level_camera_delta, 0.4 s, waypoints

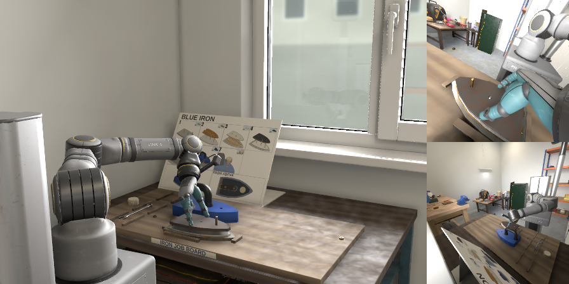R -45 439 1184, 37 89 -25, -49 -4 -87, 44, tips 14 1 106, 10 77 106, 6 38 53. Base. Camera 498, 0 19 98, 100 1 0

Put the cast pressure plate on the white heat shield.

R501510500500500500485t502540494i506461493m500500501 B500500500
